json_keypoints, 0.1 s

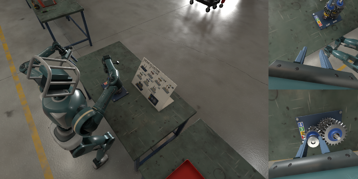R 490 109 157, 0 0 -100, -12 -99 0, 36. L 340 410 240, 30 -39 -87, -78 -62 1, 43. Base. Camera -49 -707 1213, 44 42 -80, 68 -73 -1
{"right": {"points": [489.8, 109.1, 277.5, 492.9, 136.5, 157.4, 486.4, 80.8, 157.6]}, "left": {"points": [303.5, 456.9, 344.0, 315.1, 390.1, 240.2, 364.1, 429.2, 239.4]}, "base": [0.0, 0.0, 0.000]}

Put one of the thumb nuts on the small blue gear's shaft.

{"right": {"points": [489.2, 110.1, 277.5, 496.3, 117.8, 157.5, 484.2, 100.9, 157.5]}, "left": {"points": [304.0, 457.1, 343.9, 315.6, 390.2, 240.1, 364.5, 429.4, 239.3]}, "base": [0.1, 0.2, 0.000]}
